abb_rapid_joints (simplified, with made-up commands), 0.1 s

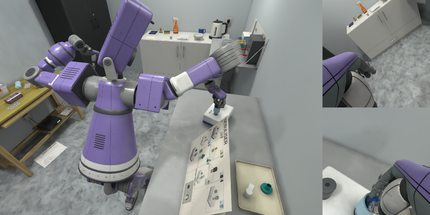R joints -11 127 6 110 -94 80 -30, 386 -477 160, -1 -4 -100, -38 -93 4, 5, tips 15 37 124, 23 57 125, 6 57 125, -10 43 56. L joints 43 86 6 120 80 -80 30, 440 372 307, 0 0 -100, -100 0 0, 96, tips 15 12 123, 21 -106 124, 4 -106 125, -13 -107 122. Torso joints 435. Base. Camera -438 -383 814, 71 24 -66, 29 -96 -4
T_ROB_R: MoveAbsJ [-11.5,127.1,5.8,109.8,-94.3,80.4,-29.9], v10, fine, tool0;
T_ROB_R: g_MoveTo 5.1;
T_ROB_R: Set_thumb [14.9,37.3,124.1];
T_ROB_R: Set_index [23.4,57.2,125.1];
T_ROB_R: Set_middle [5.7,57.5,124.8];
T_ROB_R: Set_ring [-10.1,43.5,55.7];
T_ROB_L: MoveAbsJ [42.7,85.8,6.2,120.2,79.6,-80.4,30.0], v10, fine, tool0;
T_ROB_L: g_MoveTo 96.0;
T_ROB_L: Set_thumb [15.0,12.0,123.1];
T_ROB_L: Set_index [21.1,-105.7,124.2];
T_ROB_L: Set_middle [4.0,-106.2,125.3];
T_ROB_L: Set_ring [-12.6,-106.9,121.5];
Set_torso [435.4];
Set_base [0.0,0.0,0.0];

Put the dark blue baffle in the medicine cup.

T_ROB_R: MoveAbsJ [-11.4,127.1,5.8,109.7,-94.2,80.4,-30.0], v10, fine, tool0;
T_ROB_R: g_MoveTo 3.8;
T_ROB_R: Set_thumb [14.9,36.3,124.1];
T_ROB_R: Set_index [23.4,58.2,125.1];
T_ROB_R: Set_middle [5.7,58.5,124.8];
T_ROB_R: Set_ring [-10.1,43.5,55.8];
T_ROB_L: MoveAbsJ [43.0,86.0,5.8,120.1,79.7,-80.1,30.1], v20, fine, tool0;
Set_base [0.0,-0.1,0.0];
